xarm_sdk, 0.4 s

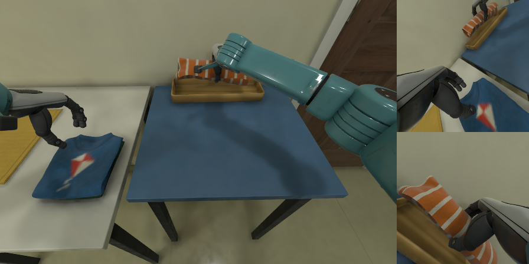R 801 -53 116, 41 1 -91, 91 4 41, 55, tips 16 11 125, 21 82 125, 4 82 126. L 486 302 129, -1 0 -100, -99 14 1, 49, tips 15 -15 124, 21 -79 125, 4 -79 125. Base. Head 1 48. Camera 229 1 423, 67 1 -74, 2 -100 0
right.set_servo_cartesian([801.4, -52.8, 115.8, 155.9, 0.1, 92.3])
right.set_gripper_position(490)
right.move_thumb(15.7, 11.2, 124.5)
right.move_index(20.6, 81.6, 125.2)
right.move_middle(3.9, 81.6, 125.8)
left.set_servo_cartesian([486.2, 302.4, 128.6, 179.6, 0.1, -97.9])
left.set_gripper_position(436)
left.move_thumb(15.4, -14.7, 124.4)
left.move_index(21.2, -78.8, 125.3)
left.move_middle(4.0, -79.1, 125.4)
base.move(0.0, 0.0, 0.0)
head.move(1.0, 48.0)

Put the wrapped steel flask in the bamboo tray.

right.set_servo_cartesian([841.8, -52.0, 78.1, 154.4, 0.1, 92.2])
right.set_gripper_position(357)
right.move_thumb(17.7, 47.1, 116.5)
right.move_index(20.2, 61.4, 122.1)
right.move_middle(3.9, 67.9, 122.8)
left.set_servo_cartesian([486.1, 302.3, 128.4, 179.6, 0.0, -97.9])
left.set_gripper_position(440)
left.move_thumb(15.6, -14.4, 124.4)
left.move_index(21.1, -79.1, 125.4)
left.move_middle(4.0, -79.2, 125.4)
